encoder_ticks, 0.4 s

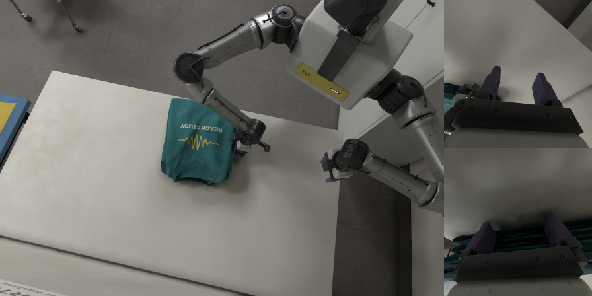R joints 88 29 -119 122 66 -81 160, 394 -137 22, 13 -24 -96, 88 48 0, 92. L joints 99 56 -97 141 94 -87 40, 332 204 200, 0 0 -100, 71 70 0, 60. Torso joints 279. Base. Camera 787 30 1138, -29 -18 -94, -60 80 3
3048,2373,695,3433,2796,1125,3872,92,3175,2680,947,3656,3115,1063,2504,60,279,0,0,2048

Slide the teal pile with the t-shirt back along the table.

3056,2393,689,3432,2794,1134,3853,92,3177,2679,949,3656,3117,1063,2504,60,278,0,0,2048
